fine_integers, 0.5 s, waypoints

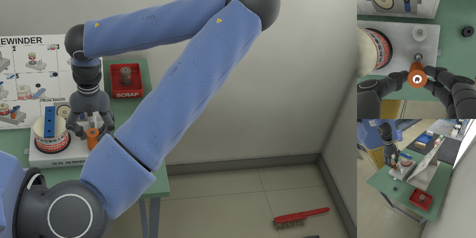R 516 -139 111, -1 0 -100, 27 -96 0, 27, tips 0 -26 176, 15 24 178, -15 22 178. Camera -440 -446 1203, 70 4 -71, 12 -99 7
51642,-13873,11069,-31123,-4236,159,2679,0,-2622,17590,1517,2380,17756,-1517,2233,17756

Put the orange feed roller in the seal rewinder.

51534,-13955,10054,-31118,-4227,131,2472,0,-2632,17590,1517,2425,17745,-1517,2275,17746
